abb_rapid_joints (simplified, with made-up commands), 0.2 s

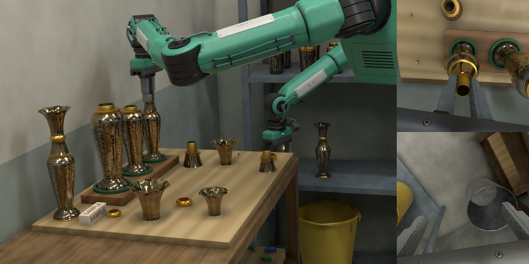R joints 64 26 -105 82 -112 62 -116, 560 -127 746, 0 0 -100, 0 100 0, 110. L joints 69 45 -61 81 72 -101 46, 678 351 1056, 1 0 -100, -27 96 0, 19. Torso joints 739. Base. Camera -692 1599 1394, 67 -71 -24, -74 -67 -6
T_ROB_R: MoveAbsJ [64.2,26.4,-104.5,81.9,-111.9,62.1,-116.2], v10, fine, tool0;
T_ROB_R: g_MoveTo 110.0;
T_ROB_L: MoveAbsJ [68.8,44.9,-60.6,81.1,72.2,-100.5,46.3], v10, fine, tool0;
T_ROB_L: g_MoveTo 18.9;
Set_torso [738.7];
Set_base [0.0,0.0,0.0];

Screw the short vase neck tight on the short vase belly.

T_ROB_R: MoveAbsJ [64.2,26.4,-104.5,81.8,-111.8,62.1,-116.3], v10, fine, tool0;
T_ROB_L: MoveAbsJ [69.0,45.0,-62.4,80.6,73.0,-99.5,21.8], v40, fine, tool0;
T_ROB_L: g_MoveTo 0.0;
Set_base [0.0,-0.2,0.0];
